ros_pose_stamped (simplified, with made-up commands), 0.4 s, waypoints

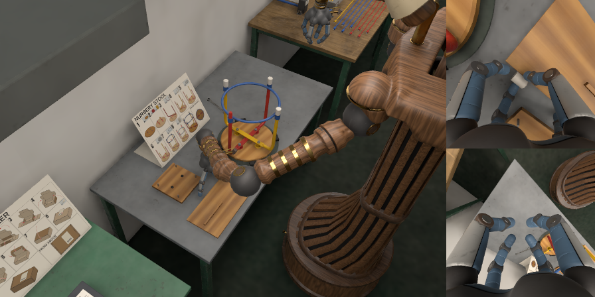R 539 -474 389, 0 0 -100, 4 100 0, 40, tips 0 -30 179, 30 0 179, 0 30 179, -30 0 179. L 619 317 24, -15 -13 -98, -99 7 14, 22, tips 0 22 179, 44 0 179, 0 -19 181, -139 0 161. Base. Camera -38 1306 1579, 35 -55 -75, -84 -54 1
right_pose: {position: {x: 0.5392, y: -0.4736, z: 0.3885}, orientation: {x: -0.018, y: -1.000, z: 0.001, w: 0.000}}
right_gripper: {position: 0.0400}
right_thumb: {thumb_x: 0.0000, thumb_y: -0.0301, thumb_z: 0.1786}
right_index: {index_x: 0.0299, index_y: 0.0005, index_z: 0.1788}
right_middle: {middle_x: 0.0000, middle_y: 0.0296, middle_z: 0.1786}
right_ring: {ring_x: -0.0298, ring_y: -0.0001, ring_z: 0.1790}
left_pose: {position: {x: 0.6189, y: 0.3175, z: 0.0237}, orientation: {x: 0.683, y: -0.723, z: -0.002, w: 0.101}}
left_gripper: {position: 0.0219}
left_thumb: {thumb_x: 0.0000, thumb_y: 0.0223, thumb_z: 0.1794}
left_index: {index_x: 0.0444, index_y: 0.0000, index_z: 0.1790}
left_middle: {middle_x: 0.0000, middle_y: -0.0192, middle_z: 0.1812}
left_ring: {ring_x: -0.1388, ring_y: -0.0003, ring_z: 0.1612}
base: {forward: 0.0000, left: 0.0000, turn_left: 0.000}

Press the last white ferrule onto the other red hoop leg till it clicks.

right_pose: {position: {x: 0.5392, y: -0.4735, z: 0.3886}, orientation: {x: -0.018, y: -1.000, z: 0.001, w: 0.000}}
right_gripper: {position: 0.0403}
right_thumb: {thumb_x: 0.0000, thumb_y: -0.0302, thumb_z: 0.1787}
right_index: {index_x: 0.0302, index_y: 0.0005, index_z: 0.1790}
right_middle: {middle_x: 0.0000, middle_y: 0.0297, middle_z: 0.1790}
right_ring: {ring_x: -0.0301, ring_y: -0.0001, ring_z: 0.1792}
left_pose: {position: {x: 0.6187, y: 0.3173, z: 0.0312}, orientation: {x: 0.683, y: -0.723, z: -0.001, w: 0.100}}
left_gripper: {position: 0.0057}
left_thumb: {thumb_x: 0.0000, thumb_y: 0.0208, thumb_z: 0.1787}
left_index: {index_x: 0.0441, index_y: 0.0000, index_z: 0.1789}
left_middle: {middle_x: 0.0000, middle_y: -0.0126, middle_z: 0.1796}
left_ring: {ring_x: -0.1401, ring_y: -0.0004, ring_z: 0.1601}
base: {forward: -0.0001, left: 0.0000, turn_left: 0.000}
